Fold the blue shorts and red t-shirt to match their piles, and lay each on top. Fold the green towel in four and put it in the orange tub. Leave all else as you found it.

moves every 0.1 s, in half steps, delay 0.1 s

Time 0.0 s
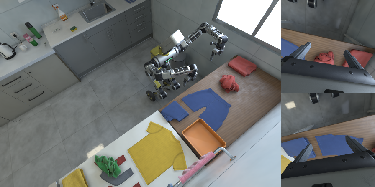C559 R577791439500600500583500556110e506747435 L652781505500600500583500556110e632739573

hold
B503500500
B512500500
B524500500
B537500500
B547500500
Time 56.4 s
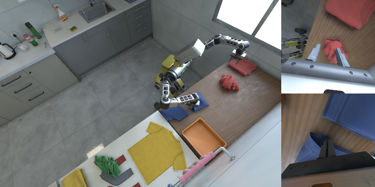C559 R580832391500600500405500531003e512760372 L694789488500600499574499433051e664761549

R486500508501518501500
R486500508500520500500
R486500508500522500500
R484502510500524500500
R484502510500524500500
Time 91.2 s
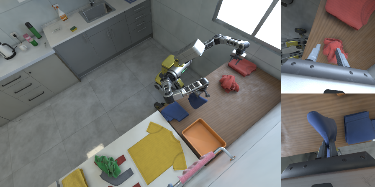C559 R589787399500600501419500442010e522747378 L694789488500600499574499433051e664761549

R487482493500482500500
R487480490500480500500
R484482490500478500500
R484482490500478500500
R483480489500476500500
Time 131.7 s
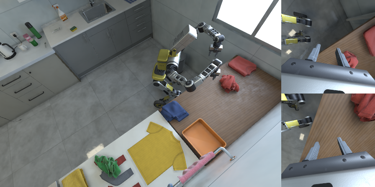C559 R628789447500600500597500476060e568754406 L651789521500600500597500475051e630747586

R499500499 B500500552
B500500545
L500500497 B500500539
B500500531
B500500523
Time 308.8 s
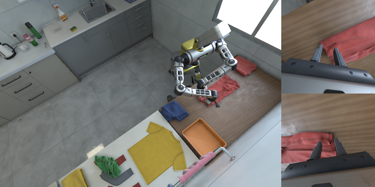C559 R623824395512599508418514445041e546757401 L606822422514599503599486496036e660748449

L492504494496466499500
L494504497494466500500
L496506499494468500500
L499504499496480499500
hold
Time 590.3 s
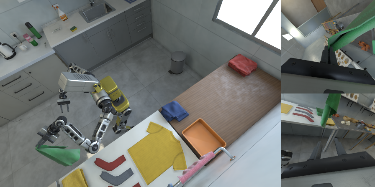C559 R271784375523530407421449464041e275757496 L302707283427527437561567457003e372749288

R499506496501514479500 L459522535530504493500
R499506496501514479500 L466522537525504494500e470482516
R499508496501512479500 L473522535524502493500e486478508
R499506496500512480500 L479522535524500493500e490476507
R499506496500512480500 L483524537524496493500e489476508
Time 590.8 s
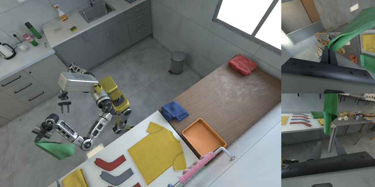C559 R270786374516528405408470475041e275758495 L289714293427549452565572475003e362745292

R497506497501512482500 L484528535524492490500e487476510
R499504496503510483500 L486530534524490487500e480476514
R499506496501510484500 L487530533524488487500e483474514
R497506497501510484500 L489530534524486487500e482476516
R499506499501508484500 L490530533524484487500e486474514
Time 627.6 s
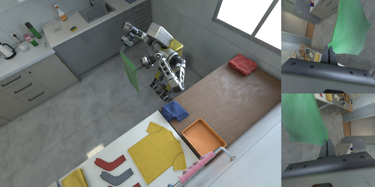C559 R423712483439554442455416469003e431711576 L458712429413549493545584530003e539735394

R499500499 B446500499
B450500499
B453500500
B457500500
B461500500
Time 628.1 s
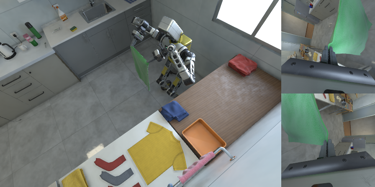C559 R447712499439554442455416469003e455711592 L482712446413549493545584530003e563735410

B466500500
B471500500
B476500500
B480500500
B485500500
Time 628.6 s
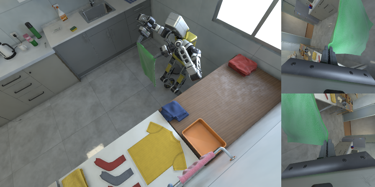C559 R461712509439554442455416469003e470711602 L497712456413549493545584530003e577735420

B490500500
B495500500
B498500502
B500500507
B500500513
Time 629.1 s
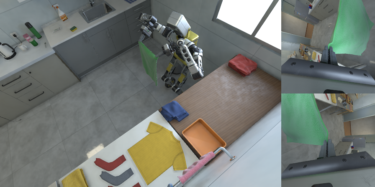C559 R465712511439554442455416469003e474711604 L501712458413549493545584530003e582735423

B500500521
B500500528
L501498499 B500500535
R501500499 B500500541
B500500547
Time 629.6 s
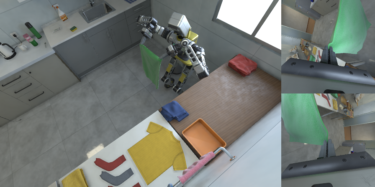C559 R469712500445554436459416465003e469711595 L511711451415549484542584534003e592735424

L501500499500498500500 B500500552
B500500557
B500500563
R501498499 B500500568
B500500571
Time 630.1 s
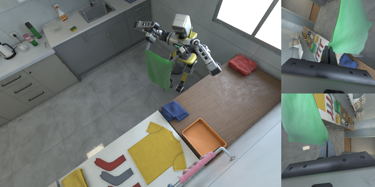C559 R480712481458554427466416458003e462711572 L530711440419549468535584542003e617735429

B500500575
R500500500 L501500501 B500500578
B500500580
B500501582
B500501584
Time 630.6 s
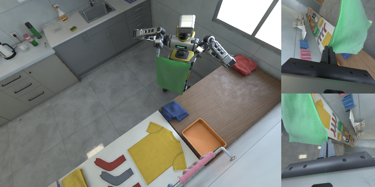C559 R503712456481554418479416450003e460711538 L563712431432549446521584550003e649735446

B500500585
B500500584
B500500584
B500500583
B500500582
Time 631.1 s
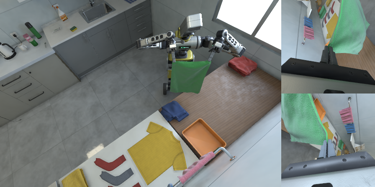C559 R536712438507554416496416446003e468711502 L600711433452549427505584554003e677735474

B500500579
B500500576
B500500573
B500500570
B500500565
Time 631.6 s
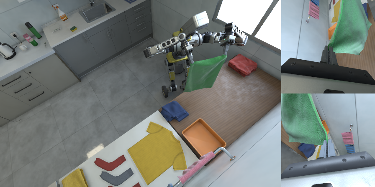C559 R573712430534554423513416447003e486711472 L635712446478549416487584553003e695735506

B500500560
B500500555
B500500550
R497500500 B500500544
L499500499 B500500538
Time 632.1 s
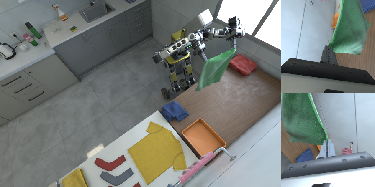C559 R598712432549554431524416452003e505711454 L655712461496549413476584549003e701735533

B500500531
B500500524
B500500518
R499500499 L499500499 B500500511
hold
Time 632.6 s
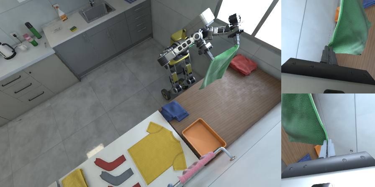C559 R609712435556554437529416454003e516711447 L663712468505549413472584546003e701735547

hold
hold
hold
hold
hold
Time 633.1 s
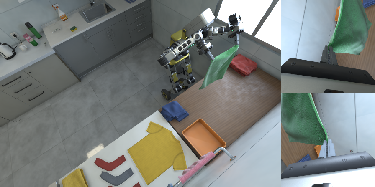C559 R609712435556554437529416454003e516711446 L663712468505549413472584546003e701735548

hold
R486506500501500501500 L486506503501498501500
R472512500503498503500 L470512504503498503500
R462516499506498503500 L459514504504498504500
R458518500506496503500 L453516504504498504500
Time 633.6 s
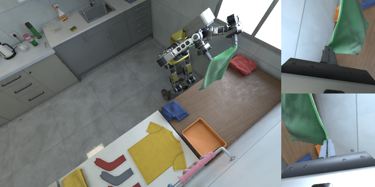C559 R606713435556555438530417453003e514713446 L660713469505550414471583547003e701735546

R456520499506496503500 L452520506506496503500
R456522499506498506500 L453524504507496504500
R463522497506498506500 L459524501506498506500
R472524494506498503500 L469524497504500504500
R479526493506500503500 L477526494504500504500
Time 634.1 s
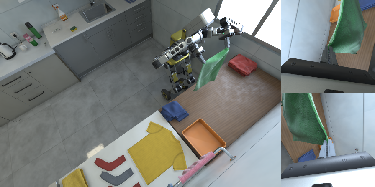C559 R595718434555560442534420450003e504720447 L648718470505555416466580550003e698732540

R483530492 L483528492504500504500
R487532493503500503500 L489530492504500501500
R490532493503500503500 L490532493504500501500
R492530494503500503500 L492532494
R494530494 L496530496
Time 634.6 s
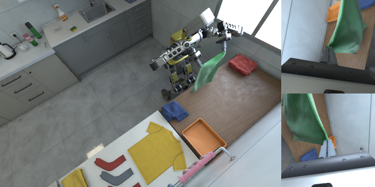C559 R590727432554563444536423447003e498725448 L643727468504558419465577553003e697734536

R503526489 L504526490
R511522483 L511522483
R520520472 L521522470
R527520462e511502492 L527520462
R530520456 L528520458
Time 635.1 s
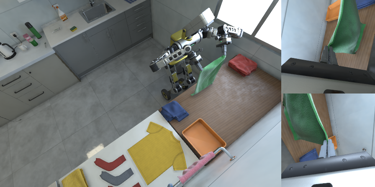C559 R592733428554564445536423447003e498728447 L645733464504558419465577553003e698739536

R528520458 L528522458e504516504
R524524462 L525524460501500501500
R523526466501500501500 L524526465
R523530469 L521528467501500501500
R523532466503500500500 L523530469501500501500
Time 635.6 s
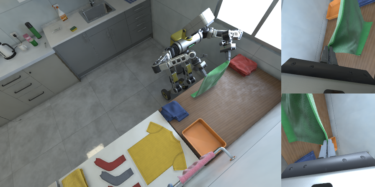C559 R600740416553565445537424446003e502730444 L653740452503559419464576554003e699744536

R521532467503500500500 L523532469503500503500
R521532467501500501500 L521534467
R521534467501500501500 L521534467501500501500
R523536466501500501500 L523534466
R523536466 L524534465
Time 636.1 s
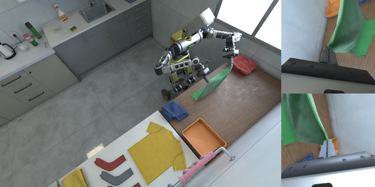C559 R606749407553566447537425445003e507733441 L659749443502560420463575555003e699750536

R524536465 L524538465
R524536465 L524538465
R524538465e520508492 L524538465
R523540463e523508491 L524540465e496514496
R524538465e524512490 L524540465
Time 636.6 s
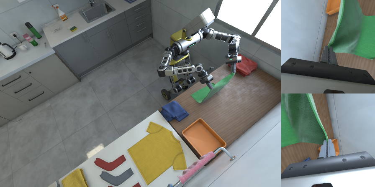C559 R612760398552566447538426445003e513736438 L666760433502560420463575556003e698756534

R524538465e524514490 L525538466
R523538466e523514491 L524538467
R523538466 L523536466
R523538466 L523538466
R523538466 L523538466
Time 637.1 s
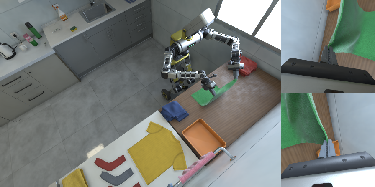C559 R619770388552566447537426445003e520739435 L672770424502561420463574556003e696760531

R523538466 L523538466
R523538466 L523538466
R521536467 L523536469
R518534470 L520534472
R517528475 L517530475
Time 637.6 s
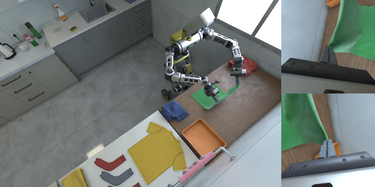C559 R624779380553566447537426445003e528744433 L678779415502561420463574556003e692764527

R514524480 L514524480
R510518484 L511518486
R506510492 L506508492
L503502497
hold
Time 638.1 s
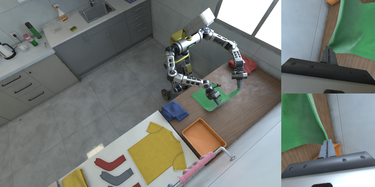C559 R628785374553566447537426445003e533747433 L681785410502560420463575555003e690766524

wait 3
R499500501 L499500501
R494504508 L494504508501498501500
R487508518 L487508516503498500500
R482512524 L483512523501498499500e510502516
R479512527500502500500 L480512525503498497500
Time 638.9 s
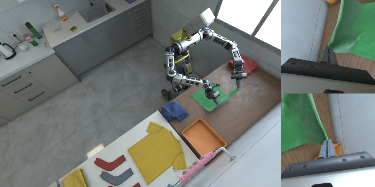C559 R627786376553566446537425445003e531747433 L680786412503561421462574556003e691767525

R477514531 L479514530
R477516534 L477516531501498499500
R477518534503502500500 L477518531501498499500
R476518533 L479518530
R476520533e475502506 L477520528503500500500
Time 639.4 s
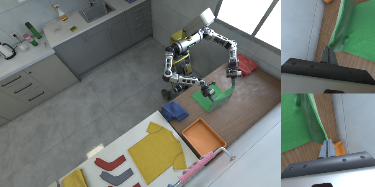C559 R620790385552566446536426444003e523749434 L674790420506562422463574556003e693769531

R479522533e475500506 L480522528
R479524533501502501500 L482524530501502501500
R477526534503504503500 L482528530503502503500e507508521
R477530534 L480528528503502503500
R476532533503502503500 L480530528504504501500
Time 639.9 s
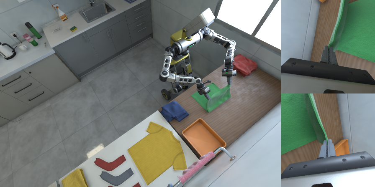C559 R615795393551567446536426443003e516750436 L669795427505563422463574557003e695773536

R476532533504502501500 L482532530
R479530533 L482530530503502503500
R479530533501502501500 L480530528503502503500
R479532533503504503500 L480532528
R479534533 L480534528503502500500
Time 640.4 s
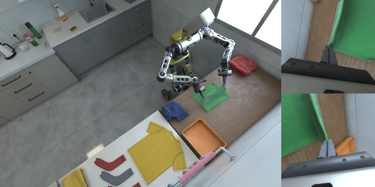C559 R609803402549569446535428440003e510754437 L664803435502565424463571560003e695777541

R479534533 L482534530504504501500
R479532533503502500500 L482534530e503510520
R480532531504502501500 L482532527501502501500e501510518
R482532530503502503500 L483530525e499512516
R483530525 L484528524503502503500
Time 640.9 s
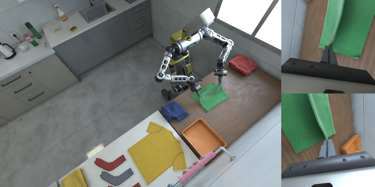C559 R602813411547571447535430438003e506758439 L659813444500566425464570562003e695781547

R483528525503500503500 L484528524
R484524524 L484526521504500501500
R487524524504502501500 L484526521e493520513
R487524521 L486524520503500500500e489528517
R486524520 L489522520501502501500e490524518
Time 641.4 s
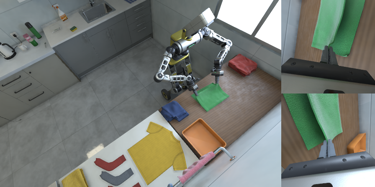C559 R598820418545572448535432436003e504761441 L654821450499568427464568564003e695785551

R487520518501500501500 L489520517503502503500
R490516516 L492516514
R494512511503500500500 L494512511e494512508
R497506506 L497506506e494510506
R500502503501500501500
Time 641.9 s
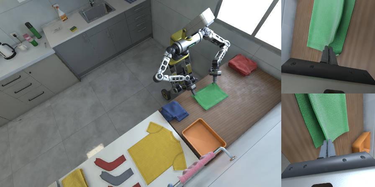C559 R595825423544573449536433435003e503763442 L652825454497569428464567565003e693789554

L500500500
R500500500
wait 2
R500500500
R499502501 L500502500
R497508503 L499508501501498499500
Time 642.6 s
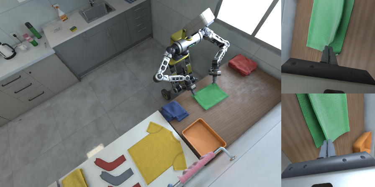C559 R595826423544574449536433435003e503763442 L652826454497569428464567565003e692790555

R496514507 L496516504503498497500
R496518510499500499500 L496520504503498497500
R496516510 L496518504503498497500e486520503
R494514508 L496512507e484522507
R497510508 L497508508e490516510
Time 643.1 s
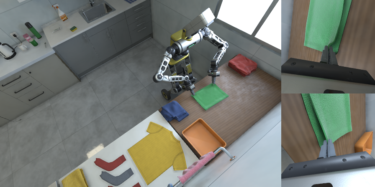C559 R594829425545573448535433435003e502765443 L651829455500570429464566565003e690793555

R500508511e489534514 L499506510
R496508507500500500511e476556530 L499504510500500500511
R490506501e480538525
Re493512510
hold
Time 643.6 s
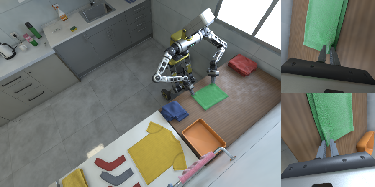C559 R593831427544573449535433435014e499773447 L650830457500570429464567565014e689795557

hold
L500500500
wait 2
R501500501e499508504 L500500503
R500496508500498500500e489536523 L499498510
R494494514e479562544 L496498518e496510518
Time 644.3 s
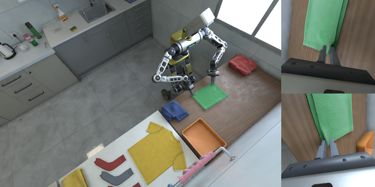C559 R593831426545573448535433435014e499773447 L650831457500570429464566566014e689795557

R489494517e479570555 L496498524e492514525
R486494514e482564558 L496496524e494508523
R486494511501502501500e486548548 L496496521
R487492510e490524530 L496494521
R493484510e492492500 L497484520
